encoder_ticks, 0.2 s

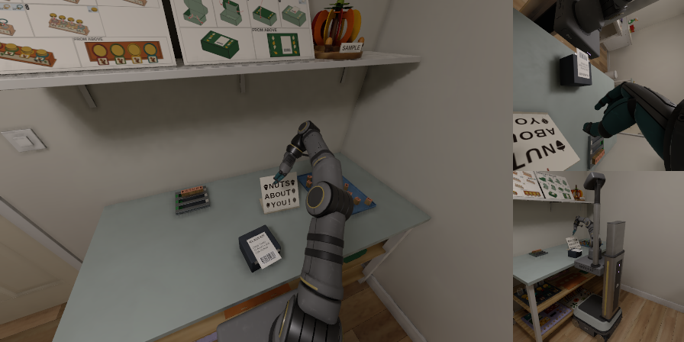R joints 45 54 38 41 9 114 -152, 498 -144 211, 32 28 -91, -67 74 0, 18, tips 13 18 105, 13 61 105, 5 36 62. Torso joints 472. Base. Camera 21 127 677, 74 -28 -62, -36 -93 0
2557,2657,2486,2516,2151,3341,319,18,13,18,105,13,61,105,5,36,62,472,0,0,2048

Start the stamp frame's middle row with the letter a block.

2557,2656,2486,2517,2151,3341,319,18,12,18,105,12,60,105,5,36,62,472,0,-58,2049
